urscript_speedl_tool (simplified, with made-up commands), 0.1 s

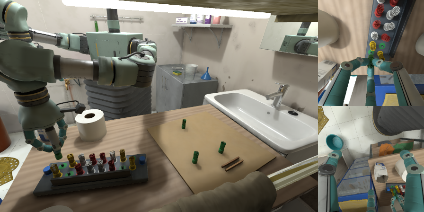R -492 212 567, 0 100 0, 92 0 -38, 142, tips 0 -82 147, 71 41 147, -71 41 147. L -292 314 310, 0 100 0, 75 0 -66, 9, tips 0 12 145, 11 -6 146, -11 -7 145. Base. Camera 413, 1 48 88, 100 -3 0

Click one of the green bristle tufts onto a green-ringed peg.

right: speedl(in_tool([0.000, 0.000, 0.000, 0.00, 0.00, 0.00]), a=5)
right: rq_move(0)
right: set_thumb([0.000, 0.000, 0.000])
right: set_index([0.000, 0.000, 0.000])
right: set_middle([0.000, 0.000, 0.000])
left: speedl(in_tool([-0.001, 0.001, 0.059, 0.00, 0.00, 0.00]), a=5)
left: rq_move(227)
left: set_thumb([0.000, 0.000, 0.000])
left: set_index([0.000, 0.000, 0.000])
left: set_middle([0.000, 0.000, 0.000])
set_base([0.000, 0.000, 0.00])
